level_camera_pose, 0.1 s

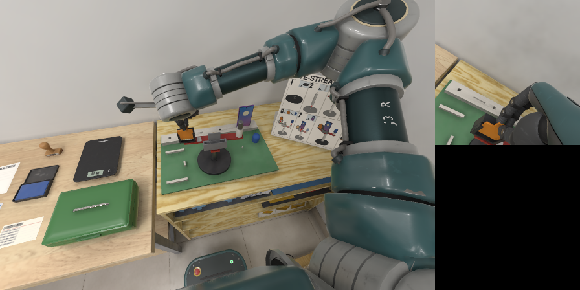R -108 376 360, -1 100 5, -9 -5 99, 0, tips 15 40 124, 23 53 125, 7 54 125, -10 42 56, -22 42 51. Base. Head -13 53. Camera 632, 0 80 60, 100 0 0
R473594340499600505491495599000t500500500i500500500m500500500r500500500l500500500 B500500500 E500500

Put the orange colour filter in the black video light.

R473597340t502516494i498491497m499492496r500500501
